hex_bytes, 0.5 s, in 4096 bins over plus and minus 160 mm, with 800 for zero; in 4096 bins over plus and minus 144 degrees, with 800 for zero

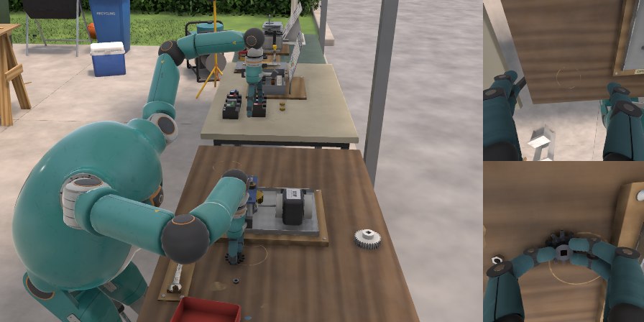R -18 820 1101, 0 100 8, 8 -8 99, 17, tips 0 -19 129, 12 15 131, -12 16 131. L 42 591 1667, 0 100 0, -21 0 -98, 126, tips 0 75 145, 12 -74 147, -12 -74 147. Base. Camera 829, 0 44 90, 100 0 0

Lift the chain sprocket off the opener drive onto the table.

80E7FE84E8067FD800FC9800800800800800800800800800800800800800800800000800800800800800800800800800800800800
